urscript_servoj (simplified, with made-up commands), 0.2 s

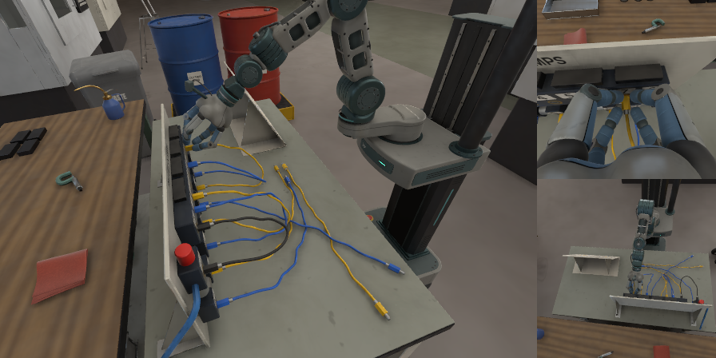R joints 9 -3 11 117 -2 5 133, 747 -66 223, 73 -4 -68, -52 -68 -52, 24, tips 0 -20 156, 21 0 157, 0 23 157, -23 0 157. Torso joints 588. Base. Camera 692 653 632, -18 -74 -65, -96 28 -6
servoj([0.1538, -0.0575, 0.1961, 2.0391, -0.0292, 0.0845, 2.3291])
rq_move(217)
set_thumb([0.000, -0.020, 0.156])
set_index([0.021, 0.000, 0.157])
set_middle([0.000, 0.023, 0.157])
set_ring([-0.023, 0.000, 0.157])
set_torso([0.588])
set_base([0.000, 0.000, 0.0000])

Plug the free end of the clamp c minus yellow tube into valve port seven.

servoj([0.1546, -0.0576, 0.1810, 2.0493, -0.0306, 0.0852, 2.3284])
rq_move(195)
set_thumb([0.000, -0.028, 0.158])
set_index([0.026, 0.000, 0.158])
set_middle([0.000, 0.027, 0.157])
set_ring([-0.027, 0.000, 0.157])
set_base([0.000, 0.000, -0.0002])
